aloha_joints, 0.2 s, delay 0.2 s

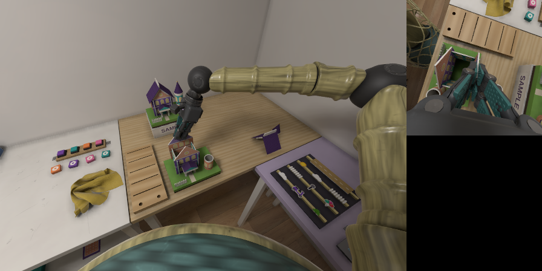R joints 104 26 84 113 116 66 -38, 567 135 183, -21 35 -91, 87 50 -1, 2. Torso joints 589. Base. Head 5 45. Camera 131 6 620, 71 6 -70, 8 -100 0
[1.807, 0.461, 1.464, 1.967, 2.027, 1.155, -0.668, 0.02, 0.589, 0.000, 0.000, 0.000, 0.081, 0.781]

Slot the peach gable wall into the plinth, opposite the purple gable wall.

[1.799, 0.459, 1.453, 1.970, 2.011, 1.146, -0.667, 0.00, 0.589, 0.000, 0.000, 0.000, 0.081, 0.781]
